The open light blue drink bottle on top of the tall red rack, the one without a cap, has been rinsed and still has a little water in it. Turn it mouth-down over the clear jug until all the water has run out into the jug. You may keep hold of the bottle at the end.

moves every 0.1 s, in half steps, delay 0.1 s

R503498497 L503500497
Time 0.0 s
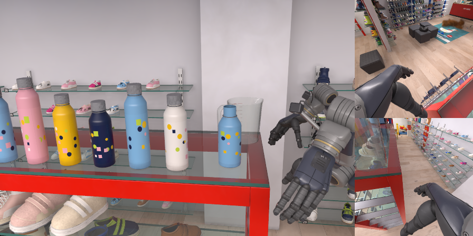C516 R601615536474587459427510568096t515488623i521606624m504606625r487607622l472604602e676618582 L560599415459584534540483590096t515512623i521394624m504394625r487393622l472396602e619608466

L502498499501502504500
L501496502505504507500
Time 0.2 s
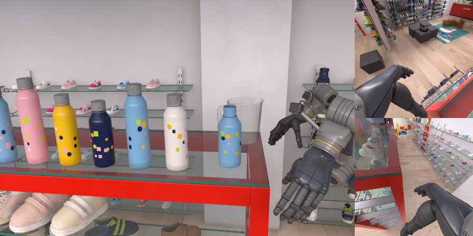C516 R601615536474587459427511568096t515488623i521606624m504606625r487607622l472604602e676618582 L560599415459584534540483590096t515512623i521394624m504394625r487393622l472396602e619608466

L499492509509506512500e503504503
L494486519514510521500e504510505
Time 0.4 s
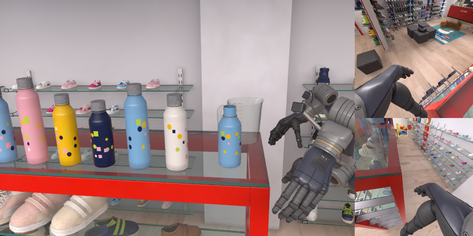C516 R601615536474587459427511568096t515488623i521606624m504606625r487607622l472604602e676618582 L559598416456581538543482588096t515512623i521394624m504394625r487393622l472396602e620608466

L492482524516512526500e514506510
L491480529517514528500
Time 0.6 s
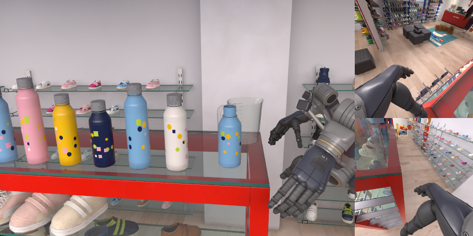C516 R601615536474587459427511568096t515488623i521606624m504606625r487607622l472604602e676618582 L558597419451576543548481586096t515512623i521394624m504394625r487393622l472396602e620609467

L490478531518514527500e515510512
L490478531518514527500e509512507
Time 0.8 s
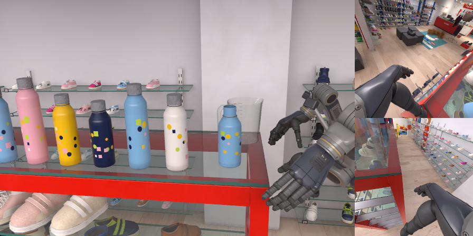C516 R601615536474587459427511568096t515488623i521606624m504606625r487607622l472604602e676618582 L557594423446567551554481582096t515512623i521394624m504394625r487393622l472396602e622609468

L488476532517514528500
L487476535518514527500
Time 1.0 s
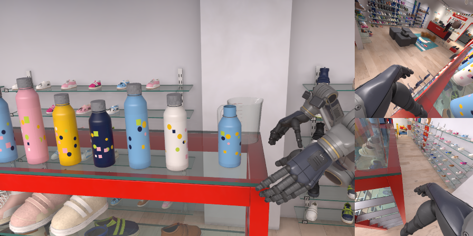C516 R601615536474587459427511568096t515488623i521606624m504606625r487607622l472604602e676618582 L555591427443558558560482578096t515512623i521394624m504394625r487393622l472396602e623610469

L488478536519514529500
L488478536519514529500
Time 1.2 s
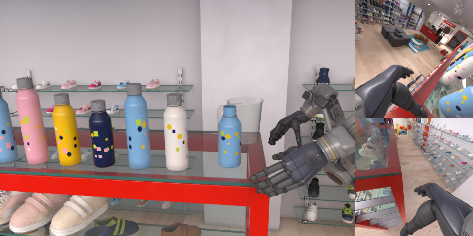C516 R601615536474587459427511568096t515488623i521606624m504606625r487607622l472604602e676618582 L553588432440547565566484573096t515512623i521394624m504394625r487393622l472396602e626611470

L485480535517514528500
L485482535517514528500
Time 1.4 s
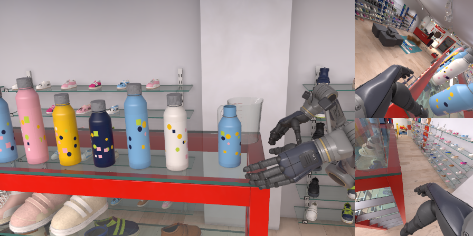C516 R601615536474587459427511568096t515488623i521606624m504606625r487607622l472604602e676618582 L552586436440536571572486568096t515512623i521394624m504394625r487393622l472396602e628613472

L484486533518514527500
L484488531518514527500
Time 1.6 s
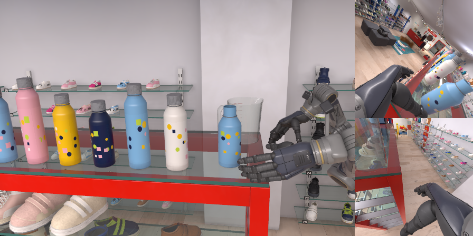C516 R601615536474587459427511568096t515488623i521606624m504606625r487607622l472604602e676618582 L549583442441522578578491562096t515512623i521394624m504394625r487393622l472396602e631616473

L483492530516512526500
L485496524515510524500
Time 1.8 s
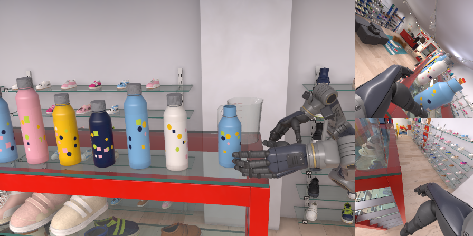C516 R601615536474587459427511568096t515488623i521606624m504606625r487607622l472604602e676618582 L547582446443511582582496558096t515512623i521394624m504394625r487393622l472396602e632620474

L491498516513508519500
L496498508509506512500
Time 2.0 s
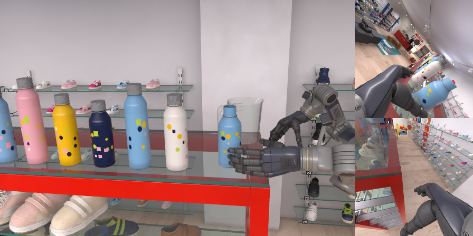C516 R601615536474587459427511568096t515488623i521606624m504606625r487607622l472604602e676618582 L546581448445504583583498555096t515512623i521394624m504394625r487393622l472396602e633621474

L499500503
hold
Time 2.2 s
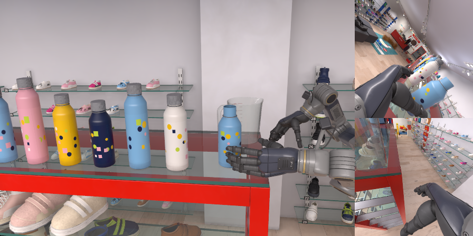C516 R601615536474587459427511568096t515488623i521606624m504606625r487607622l472604602e676618582 L545581449446500584584500554096t515512623i521394624m504394625r487393622l472396602e633623474

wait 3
L502498495
L504496494
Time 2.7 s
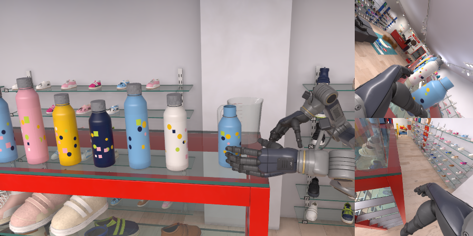C516 R601615536474587459427511568096t515488623i521606624m504606625r487607622l472604602e676618582 L545581449446500584584500554096t515512623i521394624m504394625r487393622l472396602e633623474

hold
hold
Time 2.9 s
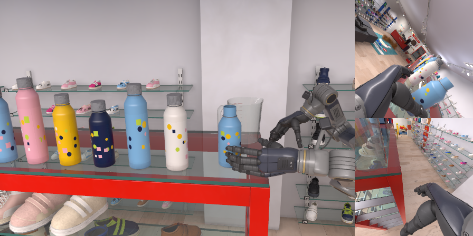C516 R601615536474587459427511568096t515488623i521606624m504606625r487607622l472604602e676618582 L545581449446500584584500554096t515512623i521394624m504394625r487393622l472396602e633623474

hold
L498498507501500502500
L494496519
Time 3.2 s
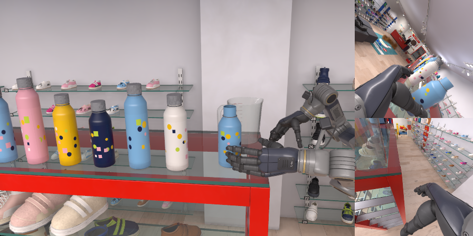C516 R601615536474587459427511568096t515488623i521606624m504606625r487607622l472604602e676618582 L545581449446500584584500554096t515512623i521394624m504394625r487393622l472396602e633624474

L486494533
L478492544t500497501i500503501m500504500r500504500l500503501e520504508
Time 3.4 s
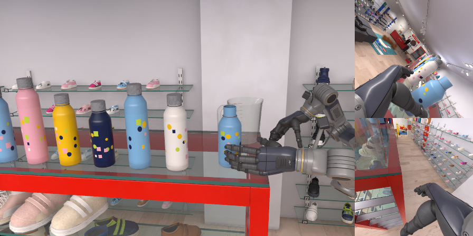C516 R601615536474587459427511568096t515488623i521606624m504606625r487607622l472604602e676618582 L544581451446500584584500554096t515512623i521394624m504394625r487393622l472396602e634624474

L474494552t500493502i500504501m500502500
L473496550t500497501i500502501m500503500l500501501
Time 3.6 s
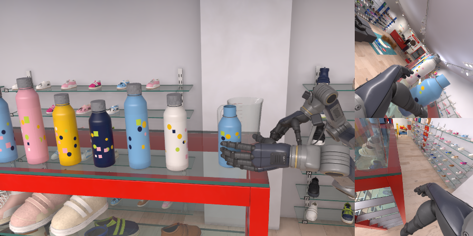C516 R601615536474587459427511568096t515488623i521606624m504606625r487607622l472604602e676618582 L542580457446500584584500554096t515512623i521395624m504395625r487394622l472397603e636625475

L475498541t500495500i500506500m500505500r500505500l500502501
L480500533t500492500i500510500m500509500r500509500l500506503
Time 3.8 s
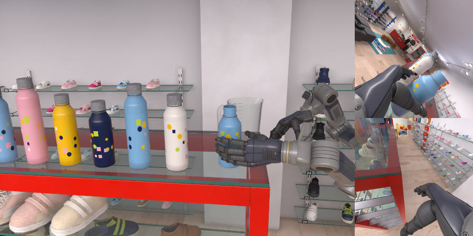C516 R601615536474587458427511568096t515488623i521606624m504606625r487607622l472604602e676618582 L538579463446500584584501554095t515507625i521398625m504396625r488397622l472398603e637625475

L487500522t500489500i500512500m500512500r500512500
L493498511t500489500i500511500m500512500r500512500l500506503
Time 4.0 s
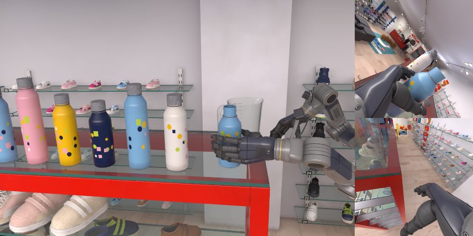C516 R601615536474587458427511568096t515488623i521606624m504606625r487607622l472604602e676618582 L536579467446500584584501554086t515504625i521404626m504401625r488402622l472401605e637626475

L499498503t500489500i500512500m500512500r500512500l501512503
Lt500488500i500512500m500512500r500512500l501519503
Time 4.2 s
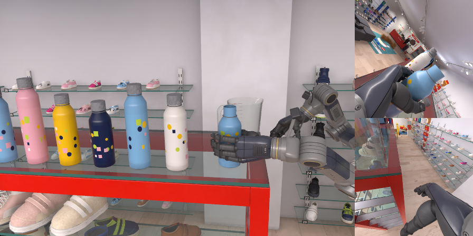C516 R601615536474587459427511568096t515488623i521606624m504606625r487607622l472604602e676618582 L535579469446500584584500554071t515496625i521411625m504409625r488410622l472404606e637626475

Lt500489500i500512500m500512500r500512500l500517501
Lt500490500i500512500m500512500r500512500l500513500
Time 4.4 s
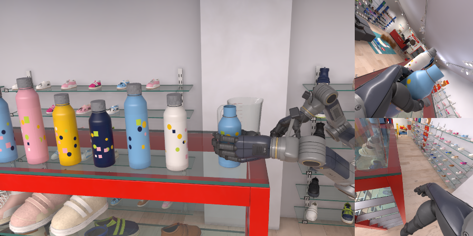C516 R601615536474587459427511568096t515488623i521606624m504606625r487607622l472604602e676618582 L534579469446500584584500554057t515490625i521419626m504417625r488417622l473415609e637626475

Lt499502500i500499500m500512500r500511500l500498500
Lt499489499i500504499m500500499r500501500l501502500
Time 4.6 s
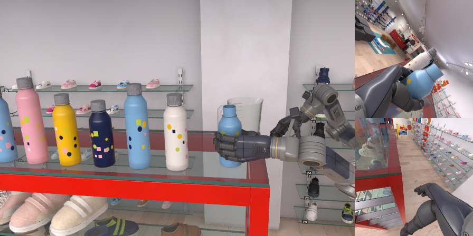C516 R601615536474587459427511568096t515488623i521606624m504606625r487607622l472604602e676618582 L535579469446500584584501554052t517490625i521423626m504423626r487424622l472421609e637626475

Lt499474496i500509498m500500498r500502499
Lt501463493i500516497m500502498r500503499l500502500
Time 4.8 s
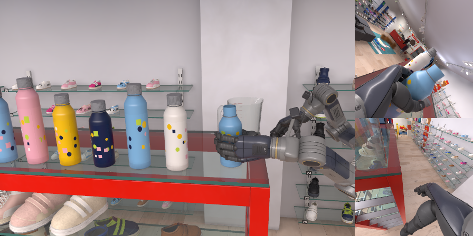C516 R601615536474587459427511568096t515488623i521606624m504606625r487607622l472604602e676618582 L534579469446500584584501554053t517493625i521424626m504426626r487426622l473420609e637626475

L502498495t500467493m500506498l500503500
L502490495t499467493i499520496m500509498
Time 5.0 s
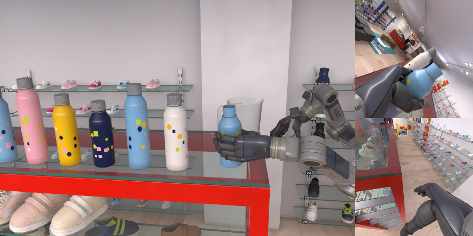C516 R601615536474587459427511568096t515488623i521606624m504606625r487607622l472604602e676618582 L535579469446500584584501554049t517488624i521423625m504423625r487424622l473421609e637626475

L501478497t499468493
L503462501493502505500r501505499l501504500
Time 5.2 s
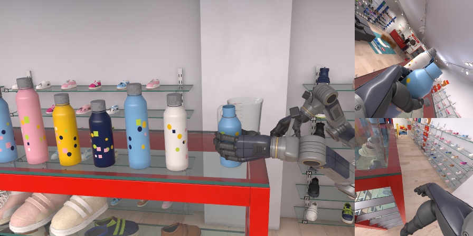C516 R601615536474587459427511568096t515488623i521606624m504606625r487607622l472604602e676618582 L534579469446500584584500554048t517487624i521423625m504424625r487424622l472421609e637626475

L506452504484502508500
L505452507476502511500
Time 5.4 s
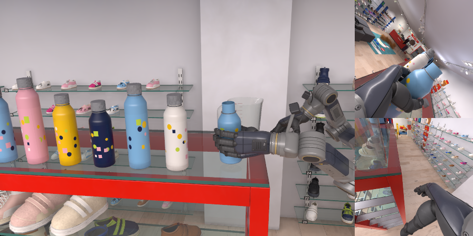C516 R601615536474587459427511568096t515488623i521606624m504606625r487607622l472604602e676618582 L534575470447501585585503553048t517487624i520424625m503424625r487424622l472421609e636624475

L503460509471502515500
L503468509469504515500
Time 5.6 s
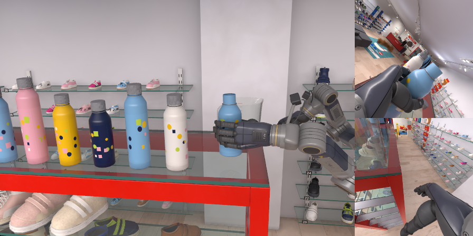C516 R601615536474587459427511568096t515488623i521606624m504606625r487607622l472604602e676618582 L535570471447507585585511552048t517487624i520424625m503424625r487424622l472421609e633621474

L504472511469504515500e480492492
L504474511469504515500t498468493
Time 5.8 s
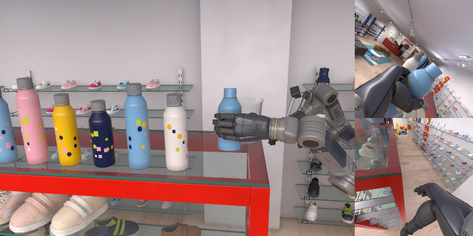C516 R601615536474587459427511568096t515488623i521606624m504606625r487607622l472604602e676618582 L535566473448516584584524548048t517487624i520424625m503424625r487424622l472421609e630620473

L507478512469504513500
L507478512469502513500
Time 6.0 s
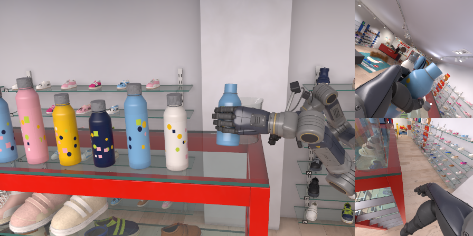C516 R601615536474587459427511568096t515488623i521606624m504606625r487607622l472604602e676618582 L535565474448521583584532544048t517487624i520424625m503424625r487424622l472421609e629620472

L505478513469502515500
L505480513469504515500
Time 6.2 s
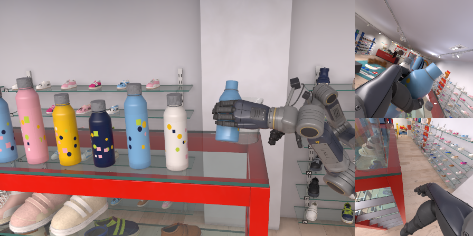C516 R601615536474587459427511568096t515488623i521606624m504606625r487607622l472604602e676618582 L535563476448529580582542539048t517487624i520424625m503424625r487424622l472421609e626619471

L505482515469504515500
L504482516471504515500
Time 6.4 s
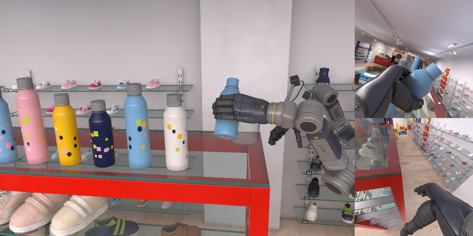C516 R601615536474587459427511568096t515488623i521606624m504606625r487607622l472604602e676618582 L535561478447535577580551532048t517487624i520424625m503424625r487424622l472421609e624619470

L505484515474504511500
L506488511480502509500t497468493
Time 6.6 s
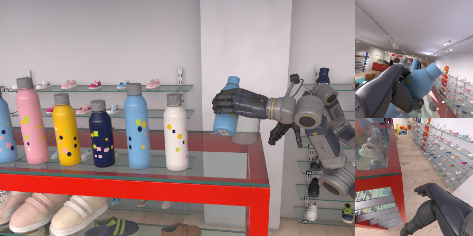C516 R601615536474587459427511568096t515488623i521606624m504606625r487607622l472604602e676618582 L535559480446542573577560523048t517487624i520424625m503424625r487424622l472421609e621618468

L504492505488502507500
hold
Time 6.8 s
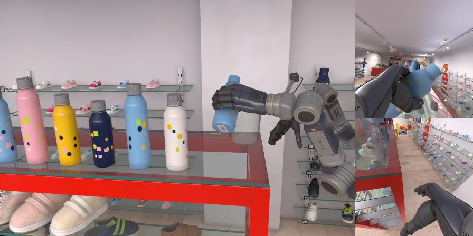C516 R601615536474587459427511568096t515488623i521606624m504606625r487607622l472604602e676618582 L536558481445545570575563519048t517487624i520424625m503424625r487424622l472421609e621618468

hold
hold
